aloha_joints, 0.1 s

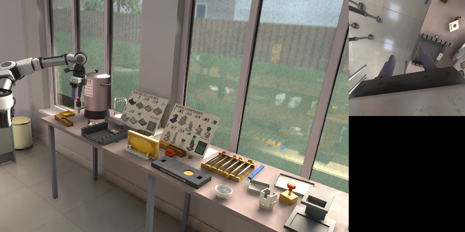R joints -82 110 75 96 -109 -108 21, 639 264 288, -10 9 -99, 64 77 0, 63. Torso joints 501. Base. Camera 245 -1361 733, 53 79 -31, 84 -53 8
[-1.434, 1.917, 1.317, 1.683, -1.899, -1.892, 0.375, 0.57, 0.501, 0.000, 0.000, 0.000]

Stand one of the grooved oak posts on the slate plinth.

[-1.450, 1.893, 1.402, 1.629, -1.765, -1.900, 0.627, 0.57, 0.502, 0.000, 0.000, 0.000]
